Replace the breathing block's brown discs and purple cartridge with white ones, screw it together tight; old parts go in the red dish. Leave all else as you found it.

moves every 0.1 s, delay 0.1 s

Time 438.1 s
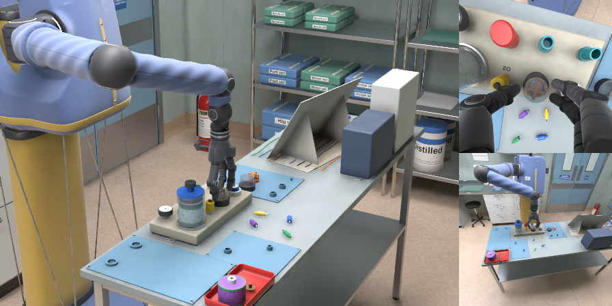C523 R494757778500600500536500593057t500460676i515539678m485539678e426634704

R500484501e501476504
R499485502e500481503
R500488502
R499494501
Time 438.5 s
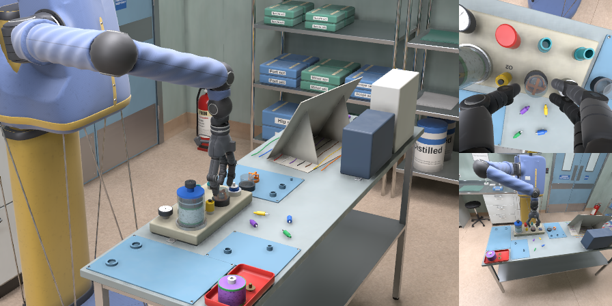C523 R494752778501600499536500593057t500460676i515539678m485539678e427625705

hold
R500498501
hold
hold
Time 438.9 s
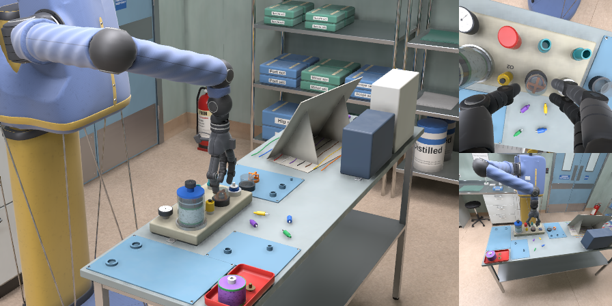C523 R494751778501600500536500593057t500460676i515539678m485539678e426624705

R502491508500496500500t500503500i500497500m500496500
R507485517500489500500t500511500i500489500m500489500
R515488533499479500500t500505499i500496499m500496499
R522497547499470500500t500502500i500498500m500498500e538495535
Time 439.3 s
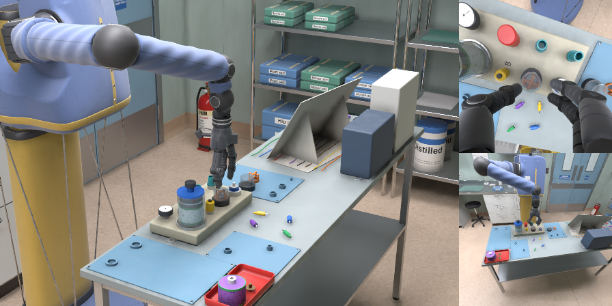C523 R496747782501600500526500597046t500465676i515534678m485533678e428622707

R527504556500464500500t500501500i500499500m500499500e544495544
R528506557500462500500t500509499i500492499m500492499
R528506558500461500500t500502500i500497500m500497500
R527507558500461500500t500502500i500498500m500498500
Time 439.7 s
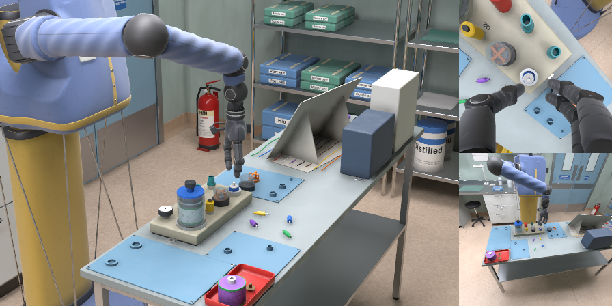C523 R507749805500600499475501597037t500470676i515530678m485529678e445620724

R527508558501461499500t500509498i500493499m500492499e536500552
R527509557501462499500t500502500i500498500m500498500e533499553
R526509554500463499500t500509498i500493498m500493498e530500553
R524512550500467499500t500495502i500502501m500504501e526504550
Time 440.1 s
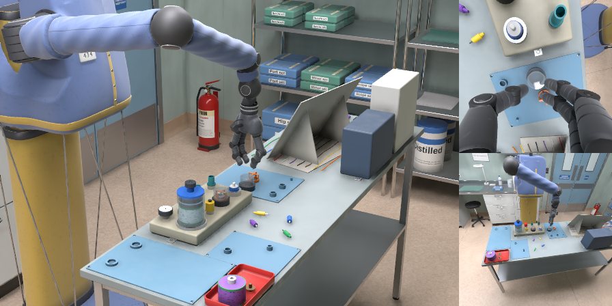C523 R518753828500600499427500569028t500475675i515526677m485525677e461619747

R516519535500478499500i500503501
R508524519500489499500
R503517506501496499500
R500508501
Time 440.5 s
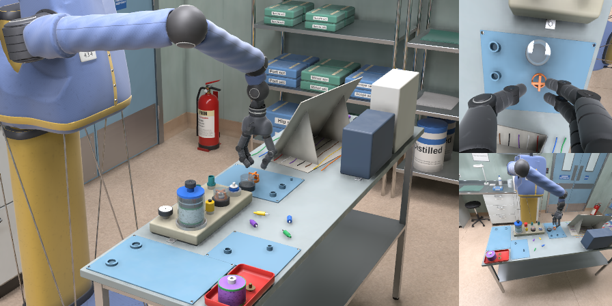C523 R525761841500600498411500545034t500471677i515528678m485528678e469622764

hold
hold
hold
hold
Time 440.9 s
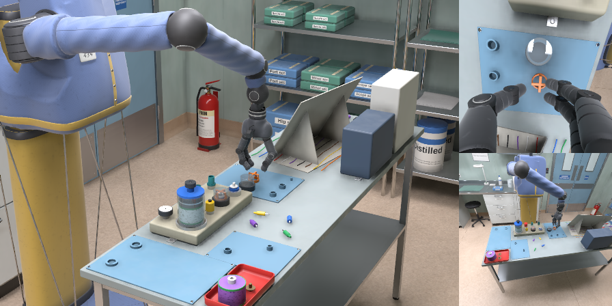C523 R525762841500600499411501545035t500471677i515528678m485528678e470624764

hold
hold
R499499500
hold
R499499500
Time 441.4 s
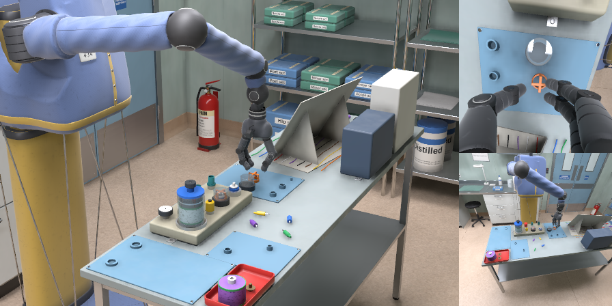C523 R525762841500600499411501545035t500471677i515528678m485528678e469624763

hold
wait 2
R499507502
R499515502
R499519501
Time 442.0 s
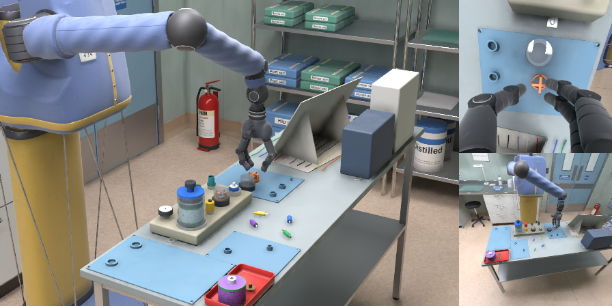C523 R525763841500600500411501545035t500471677i515528678m485528678e469625763

R500516501
R499509501
hold
hold
